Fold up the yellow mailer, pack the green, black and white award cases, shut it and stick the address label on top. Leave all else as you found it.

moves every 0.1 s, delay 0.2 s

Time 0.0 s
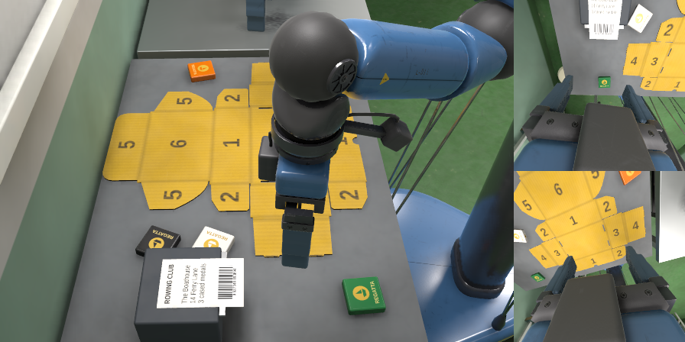C547 R502615458500600500514500599094e569580493 L513620347500600500514500599094e573587393

hold
B499503502
B495510509
B491519517
B487527524
B484532528
B483534530
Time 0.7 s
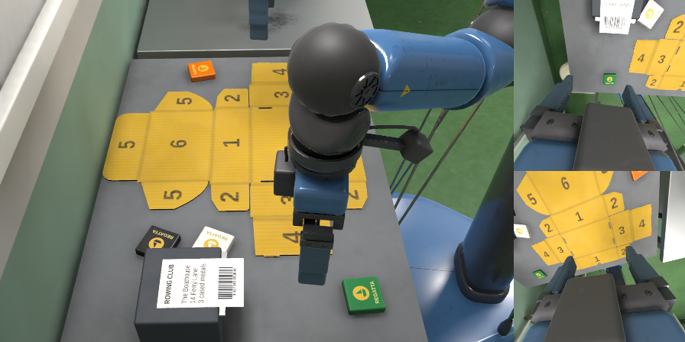C547 R503615449500600499511501599094e570580488 L518619339500600499511501599094e576587387

B485532528
B487526524
B491518518
B495509510
hold
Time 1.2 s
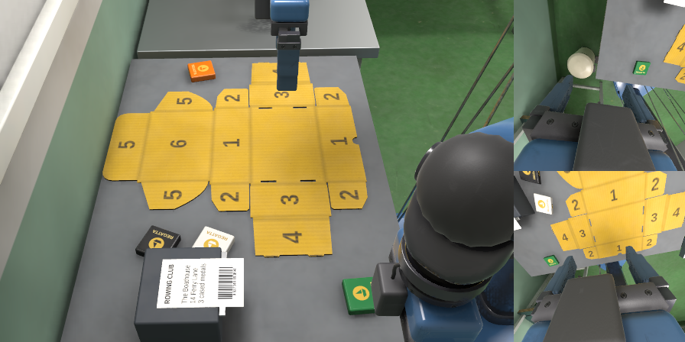C547 R512615417500600501500499600094e573580464 L538621309500600501500499600094e590587365

hold
L499499502
hold
hold
hold
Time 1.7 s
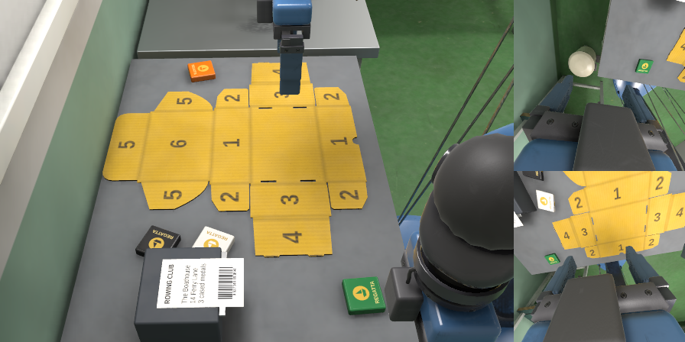C547 R512615417500600500499500600094e574580461 L540620309500600500499500600094e593587362

hold
hold
hold
R496505514500500500460 L491504516500500500460
R492511527500499500460 L482509531500500500460
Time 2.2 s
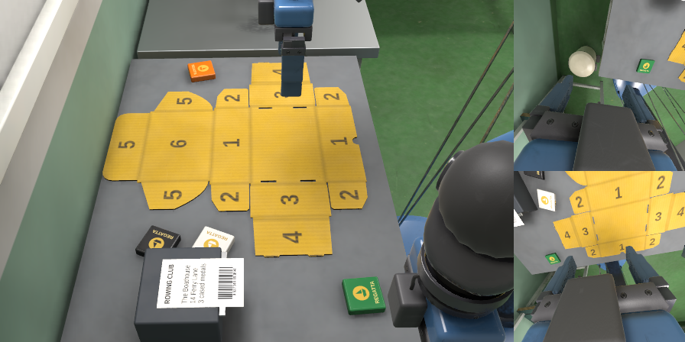C547 R512615415500600500499500600094e574580461 L540620307500600500499500600094e593587362

R490515537500499501460 L476512541500501500460
R488516542 L473513546
R488517544500500502500 L472513549501501501500
R488517544500500502460 L472513549501501502460
R489516543500500502460 L472514549501501502460
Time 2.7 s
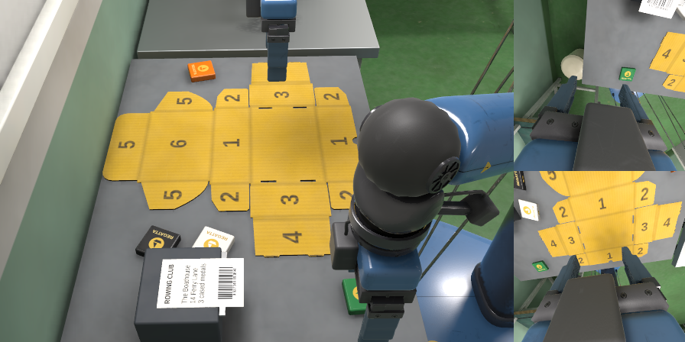C547 R507622433499600500498500600073e576582468 L528626327500600500500500600073e594588368

R489516543500500502460 L472514549501501503460
R488516543500500503463 L472514549500501503463
R488516544501500503500 L473513550500500503500
R489516544501500503500 L472512550500499504500
R489516544500500503500 L472512550501499504500
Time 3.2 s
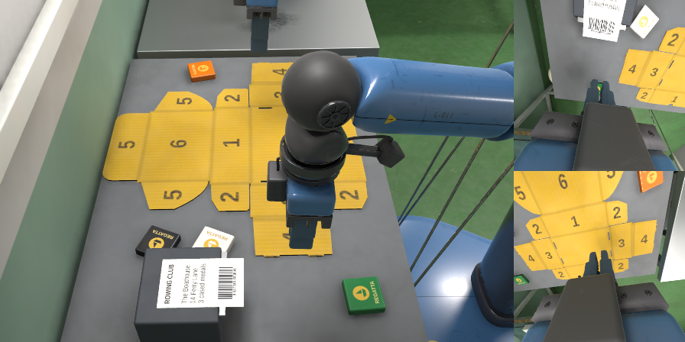C547 R500631457495600499498501600001e580585477 L513634354496600499502501600001e592588373

R489516544500500504500 L472512550501499505500
R489514542501501504500 L473512549500499505500
R492512536501501503500 L477509542501499504500
R493509528501500503500 L483506531501498503500
R496505515 L490503517
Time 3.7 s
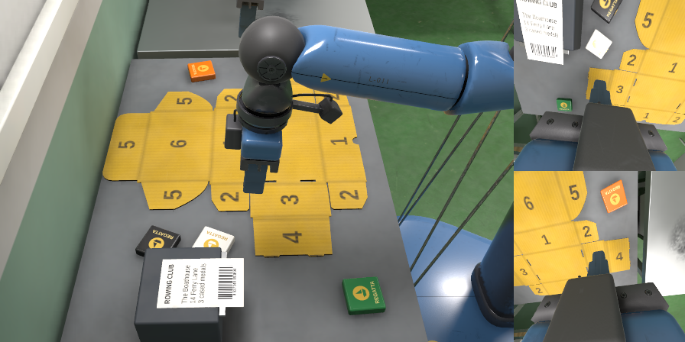C547 R494640481489599499499500600000e581585483 L498641382489599499500501600000e585586377

R500501504500500501500
R501499499 L500500500501500501500
L501500499
hold
hold
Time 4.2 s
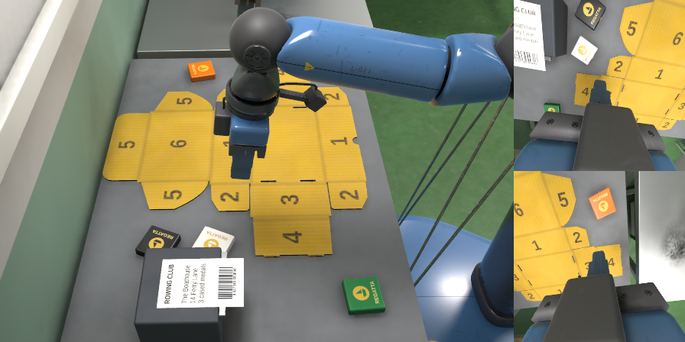C547 R493642487486599499498500600000e581585485 L494642388486599500498500600000e581585380

hold
R500502500 L500502500
R500507500e500508500 L500507500e500508500
R500515500e500517500 L500515500e500517500
R500521500e500521500 L500521500e500521500
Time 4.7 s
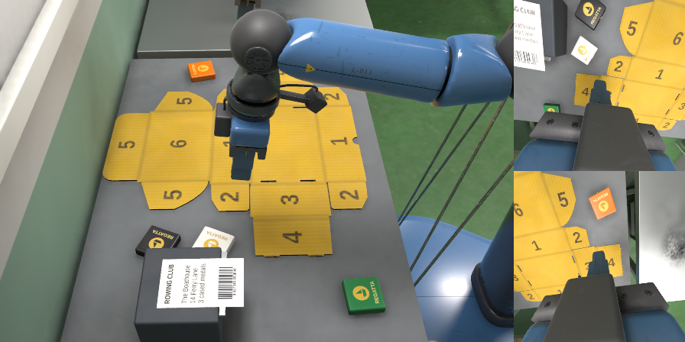C547 R492643487486599499499500600000e581585485 L494643388486599500498500600000e582585380

R500525500e500520500 L500525500e500521500
R500524500e500520500 L500524500e500520500
R500520500e500520500 L500521500e500520500
R500519500e500520500 L500519500e500520500
R500519500e500520500 L500519500e500520500
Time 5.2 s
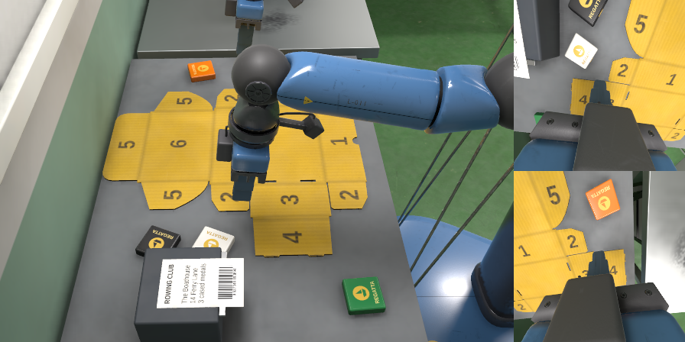C547 R492655487486599500499500600000e581596485 L494655388486599500498500600000e582596380

R500515500e500520500 L500515500e500520500
R500508500e500516500 L500508500e500516500
hold
hold
L501500500
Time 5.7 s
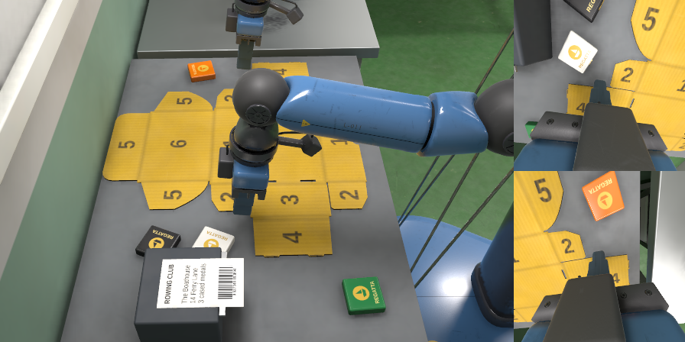C547 R492663487486599500499500600000e580607485 L494663388486599500498500600000e581606380

hold
hold
R500508499 L500508499
R499519497 L500519497
R499521497 L500521497
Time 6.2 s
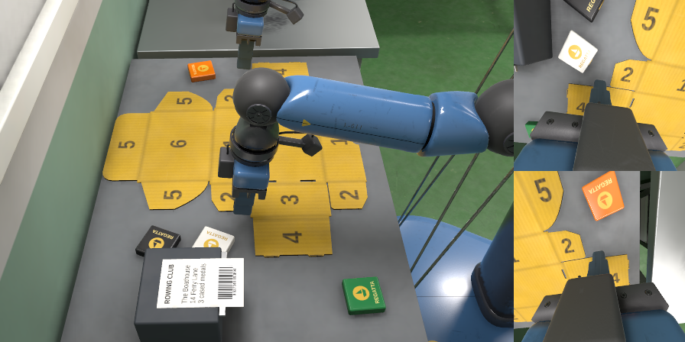C547 R492663487486599500499500600000e580607485 L494663388486599500498500600000e582607380

R500516499 L500516498
R502509500 L502509499
R505503501 L505503500
R512502501 L511501500
R520502501 L519501500
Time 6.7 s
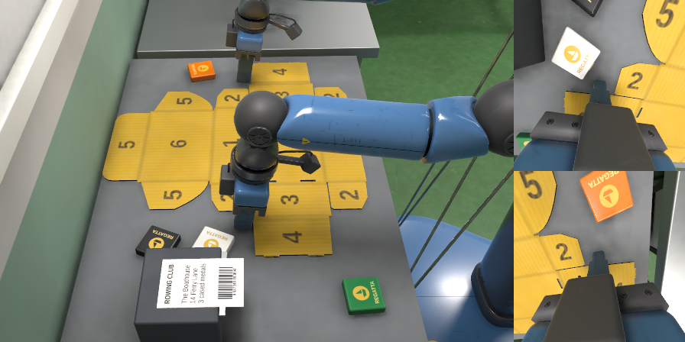C547 R492671486486599500499500600000e580606485 L494671387486599500498500600000e582607379

R524502500 L523501500
R525502500 L525502501
R526502500 L525502501
R525502501 L524502500
R518502501 L518502500
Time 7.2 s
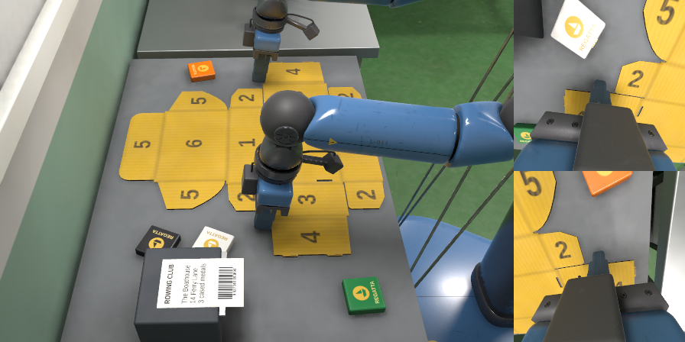C547 R502671486485599500498500600000e589609485 L504671387485599500498500600000e590609379

R510502500 L510501500
R504494500 L503494500
R500483500500499499540 L499482501
R500480487500499497540 L509480508499508503500
R509489466500500492540 L530489520498520508500
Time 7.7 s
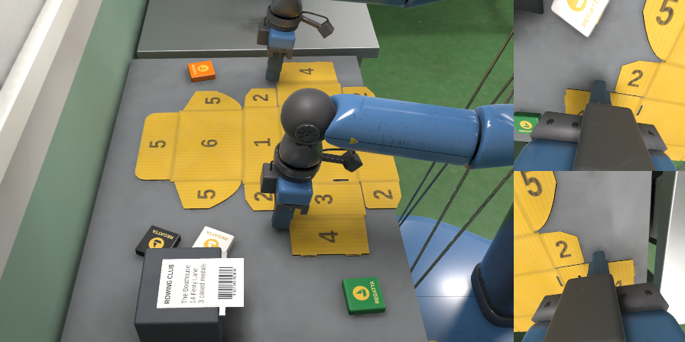C547 R508669486486599500498500600000e596610485 L509669387486599500498500600000e597610378

R515496454500500490540 L545496526498528511500
R517498450499500489540 L549496528498531511500
R517497450499500490540 L549497528497533511500
R516497451500500490540 L548498528497534511500
R515498457501500491540 L548500528496537511500
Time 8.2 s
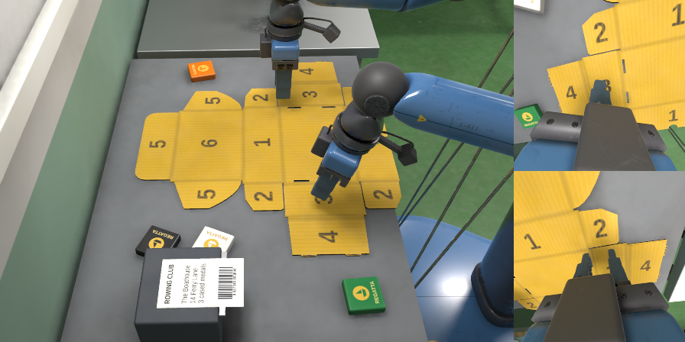C547 R514665466501600499498501600040e592609482 L529664399471596505541507591000e619609373

R512498464501500493532 L549502528496540511500
R508498477500500495500 L549506528496541511500
R503499491 L548509527496542511500
L542513523497539510500
L533516517498531507500
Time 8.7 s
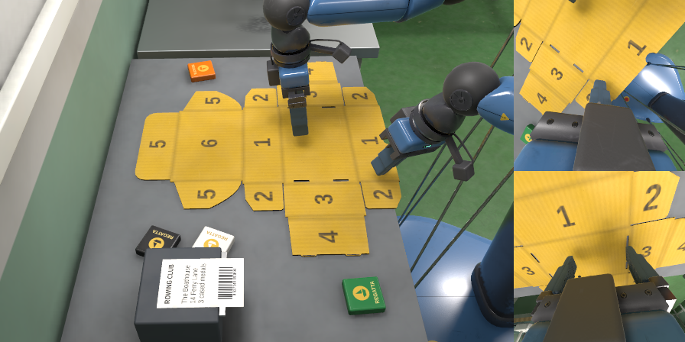C547 R520663447514599501498499600094e586608477 L556665415461589523588528539000e638601353

L521513511498520504500
L509506505
L502502502500502500500
hold
hold
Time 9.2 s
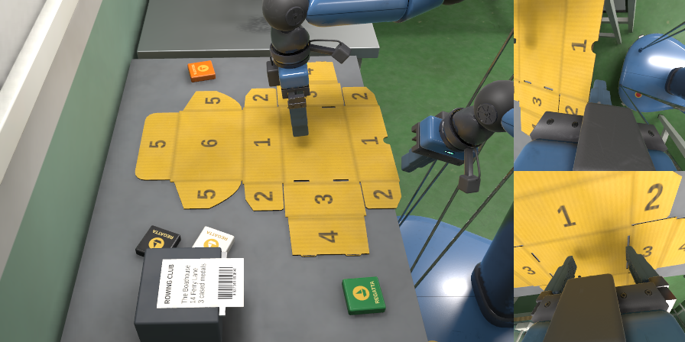C547 R520664447514599501498500600094e586608477 L568671421464587535593537501000e635597340

R501506500 L498510500
R502516500 L494526499
R502521500 L492527499
R501519500 L493515500
R500512500 L495501500
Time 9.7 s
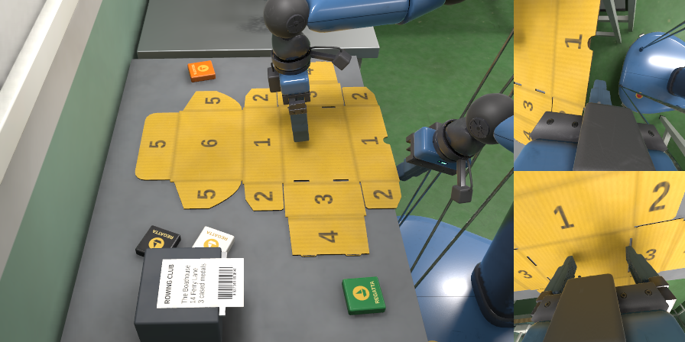C547 R521668447514599501498500600094e586608477 L566678421465587535593537501000e635599343

R500509500 L497491499
L497482500499500500500
L496477500498499500500
L491474500498499500500
L485471500498499500500
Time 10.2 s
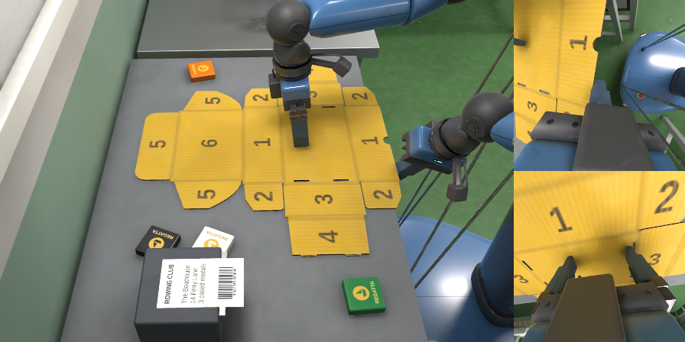C547 R521671447513599500498500600093e586608477 L565674421464587534593538501000e636599345

L479468501497499500500
L473469502497499500500
L469478502497498499500
L466488502497498497500
L466496502498499497500
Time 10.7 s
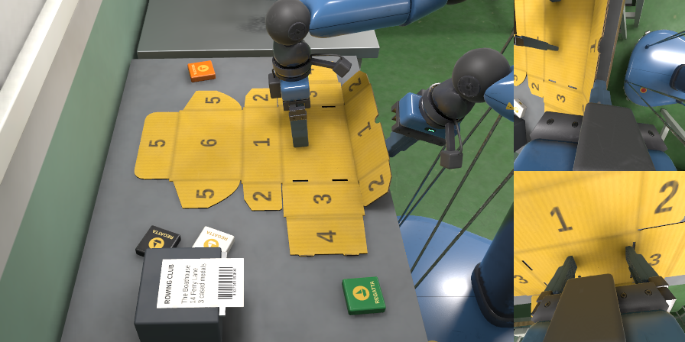C547 R520670447513599500498500600093e586608477 L556659420465589528593536501000e637601350

L468503501499500497500
L470509500500500496500
L474514500500500496500
L480516500500500497500
L486517500
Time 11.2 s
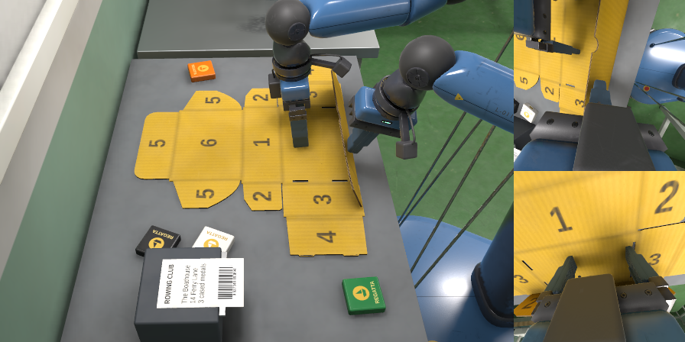C547 R520671447513599500498500600093e586608477 L541659421471592525595530501000e627607365

L491515500500500499500
L495514500
L495514500
L496514500500500498500
hold
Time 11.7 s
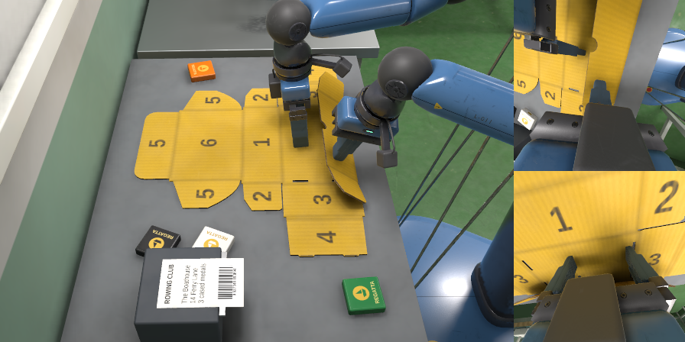C547 R520671447512599500498500600093e586608477 L536663421472592525596529501000e622608369

hold
hold
hold
L498511500
L498511500
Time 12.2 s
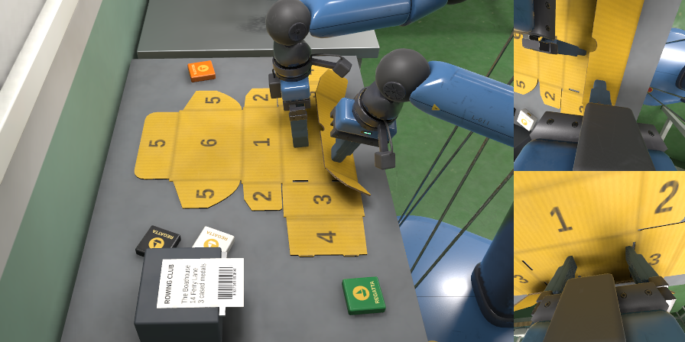C547 R520671447512599500498500600093e586608477 L535664421472593525596529501000e622609369

L498512500
L497512500
hold
L498511500
L498511500
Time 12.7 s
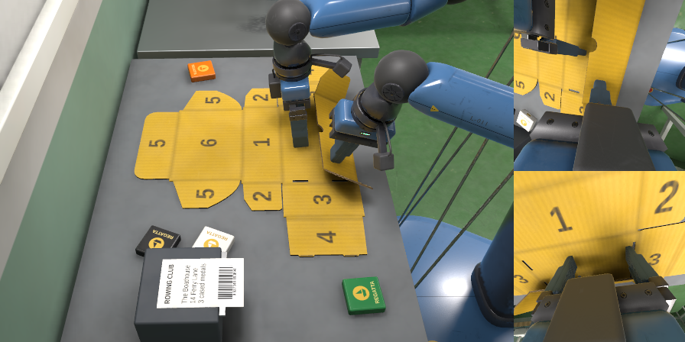C547 R520671447512599500498500600093e586608477 L535665421472593525596529501000e622609369

hold
hold
L499510500
L499509500
L499508500500500497500
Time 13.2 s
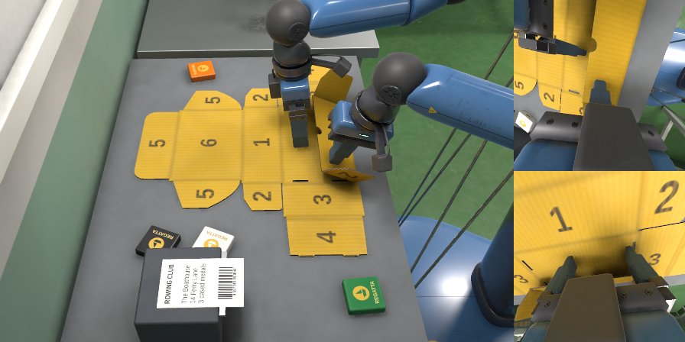C547 R520671447513599500498500600093e586608477 L535665421472593525596529501000e621609369

hold
hold
L499508500
hold
hold
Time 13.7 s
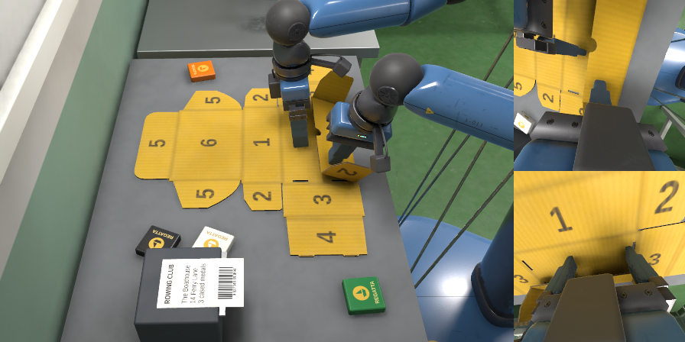C547 R520671447513599500498500600093e586608477 L534666421473593525596528501000e621609370

L504494500500500500500
L510482500500500501500
L521480500500500503500
L531484499500500504500
L539499492499500500500
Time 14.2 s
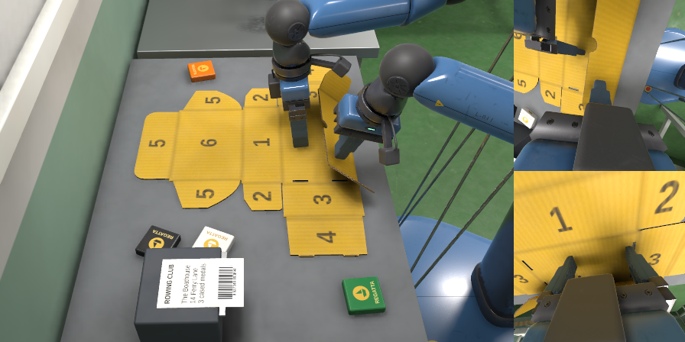C547 R520671447513599500498500600093e586608477 L538661421471593525596529501000e623608368

L540515484497499495500
L532525478497499494500
L521527476498499495500
L504518475497499495500
L487506475496499494500
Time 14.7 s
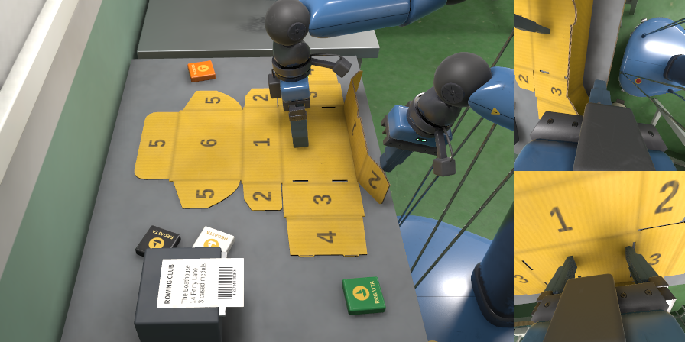C547 R520671447513599500498500600093e586608477 L557665413474594521597526501000e636603356

L475501476496499493500
L469500478497500492500
L468500482498500491500
L470500489498500490500
L474500502498500491500
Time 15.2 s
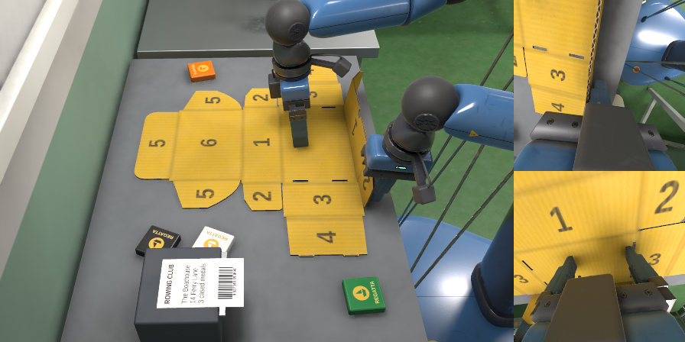C547 R520671447513599500498500600093e586608477 L548668400486598516599514501000e635606368

L477500515499500492500
L477501524499500495500
L477501528
L487500528
L498500527
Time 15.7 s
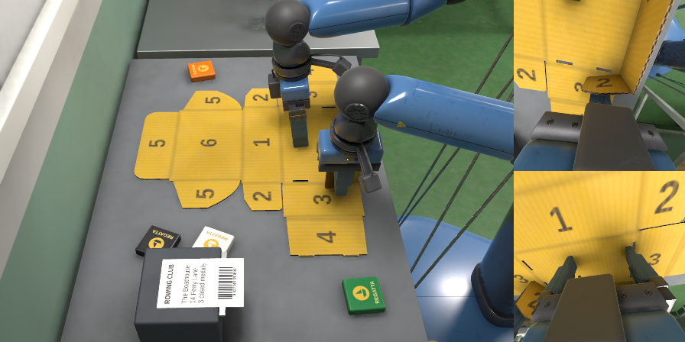C547 R520671447513599500498500600093e586608477 L535668406500599513600500501000e613610375

L507501524
L512501520
L514501514
L513500511501500499500
L508501510
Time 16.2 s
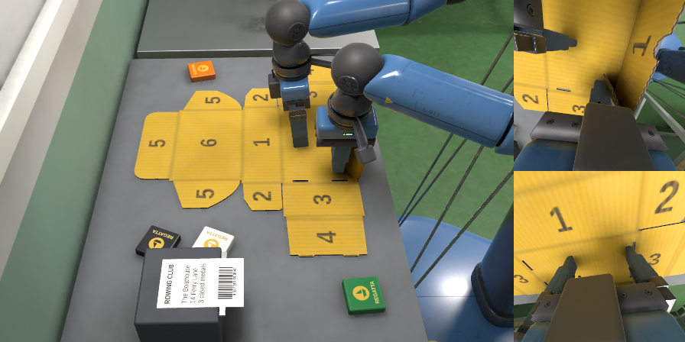C547 R520671447513599500498500600093e586608477 L537668419499599513600501501000e608610376

L502501512
L497500523
L494496532
L495485523502500500500
L497473507504500500540
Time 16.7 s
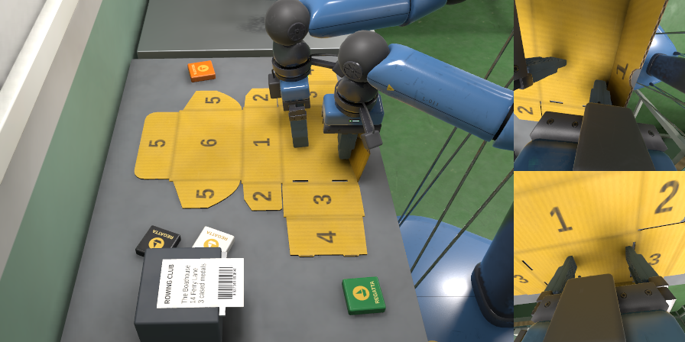C547 R520671447513599500498500600093e586608477 L540668428500599513600500501000e607610376

L501464494503500500540
L508461487501500499540
L520475483500500499540
L529492482500500500540
L521500488
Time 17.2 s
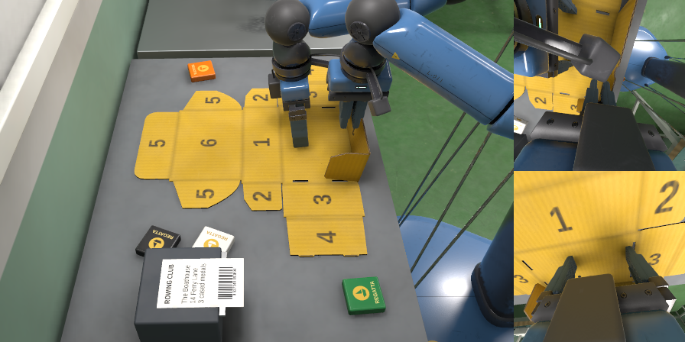C547 R520671447513599500498500600093e586608477 L542651429499598517600500501017e606610377

hold
hold
hold
hold
hold
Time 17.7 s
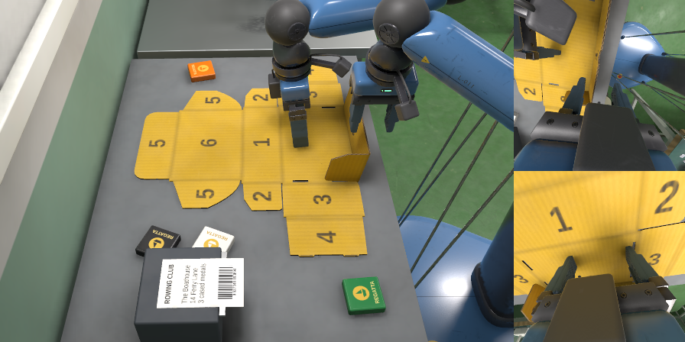C547 R520671447513599500498500600093e586608477 L549650425499598517600501501050e615610372

L498501499
L497501499
hold
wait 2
R498493504500502504500 L496517502500500499492
R494477508499507509462 L493533504500501499460
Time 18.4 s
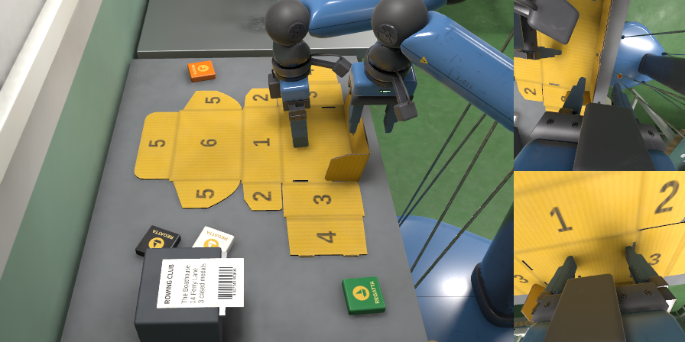C547 R520671447513599500498500600093e586608477 L549650424499599517600501501050e614610372

R488460514494519512500 L494535505500501500460
R487453519488530512500 L498529505500500501460
R490465516485536503500 L499516503500500501469
R493481511484537492500 L497505501
R493490509485537485500 L496502500
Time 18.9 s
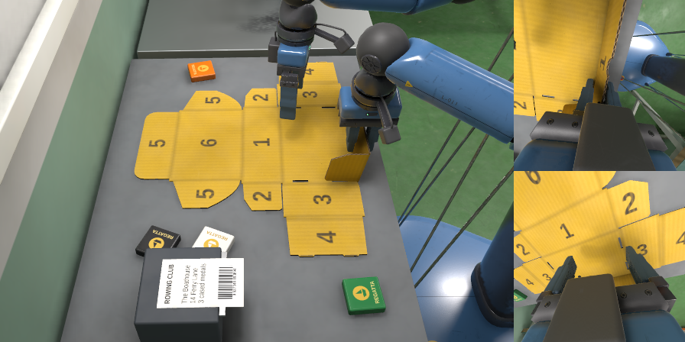C547 R516656453496599490525511596094e594610481 L546665426500599517600500500016e613610373

R491493509485536482500 L494502500
R490493510485535481500
R491493511486535479500 L497502499
R491493511487534478500 L498500494502500500500
R490494511487533477500 L499499489505500501500
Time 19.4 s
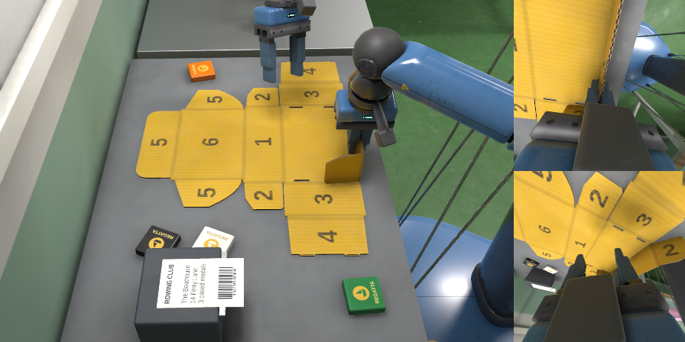C547 R512648458504592462584517551055e588608484 L545665427500599517600499500007e612610374

R490495511487532475500 L500497483508501501500
R490496511487530473500 L501496478509501500500
R490498510487528471500 L501496480510501499500
R490501509487527469500 L501496485510501499500
R490503508487525468500 L501497490509500500500
